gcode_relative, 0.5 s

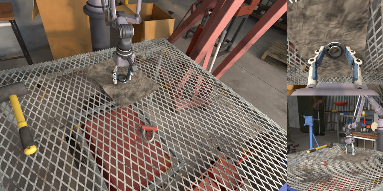R 357 225 39, -5 -3 -100, 62 -78 -1, 61. Camera 944 345 553, -70 -1 -72, -14 98 13

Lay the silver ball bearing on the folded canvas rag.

G91 G1 X-0.2 Y0.0 Z-11.4 A-0.2 B0.2 C0.0 S83.4
